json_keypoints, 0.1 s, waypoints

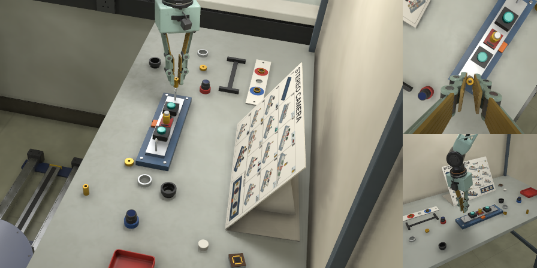R 639 437 921, 6 -12 -99, -91 -42 0, 15. Base. Camera 889 -829 1851, -9 74 -67, 98 19 8
{"arm": {"points": [632.8, 451.9, 1040.3, 655.1, 444.2, 921.4, 623.8, 429.7, 921.5]}, "base": [0.0, 0.0, 0.000]}

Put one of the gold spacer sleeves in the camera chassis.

{"arm": {"points": [630.8, 454.1, 1034.3, 646.2, 442.7, 915.4, 628.0, 434.4, 915.5]}, "base": [0.0, -0.3, 0.000]}
